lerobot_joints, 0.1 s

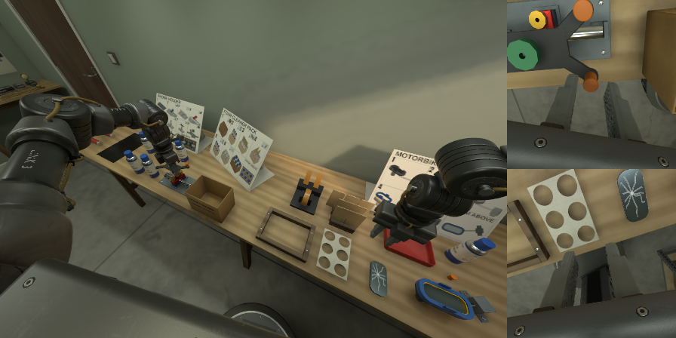R joints 109 43 -118 129 -70 2 12, 419 -291 241, 0 0 -100, -34 -94 0, 31. L joints 96 46 -123 66 -65 15 -99, 574 507 164, 0 0 -100, -52 -86 0, 29. Torso joints 835. Base. Camera 129 20 733, 68 17 -71, 24 -97 0
{"right_j1.pos": 109.5, "right_j2.pos": 43.5, "right_j3.pos": -118.1, "right_j4.pos": 128.6, "right_j5.pos": -70.4, "right_j6.pos": 2.0, "right_j7.pos": 11.9, "right_grip.pos": 28, "left_j1.pos": 96.1, "left_j2.pos": 46.2, "left_j3.pos": -123.2, "left_j4.pos": 66.0, "left_j5.pos": -64.9, "left_j6.pos": 15.4, "left_j7.pos": -99.2, "left_grip.pos": 26, "t1.pos": 835.5, "forward.pos": 0.0, "left.pos": 0.0, "turn_left.pos": 0.0}

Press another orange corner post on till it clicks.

{"right_j1.pos": 109.5, "right_j2.pos": 43.4, "right_j3.pos": -118.1, "right_j4.pos": 128.6, "right_j5.pos": -70.4, "right_j6.pos": 2.0, "right_j7.pos": 11.9, "right_grip.pos": 28, "left_j1.pos": 94.5, "left_j2.pos": 45.8, "left_j3.pos": -123.2, "left_j4.pos": 64.9, "left_j5.pos": -63.7, "left_j6.pos": 15.3, "left_j7.pos": -99.3, "left_grip.pos": 26, "t1.pos": 835.5, "forward.pos": -0.1, "left.pos": 0.0, "turn_left.pos": 0.0}
